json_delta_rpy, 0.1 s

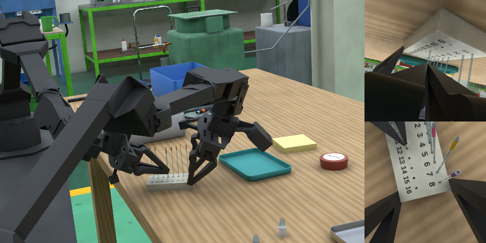R 416 -36 21, -39 19 -90, 29 95 8, 49. L 361 -27 41, 86 2 -51, -2 100 0, 0. Camera 176 -1067 424, 21 94 -27, 97 -24 -8

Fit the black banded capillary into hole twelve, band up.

{"right": {"grip": 0.59}, "left": {"position": {"x": -0.3, "y": 0.3, "z": -1.6}, "grip": 0.23}}
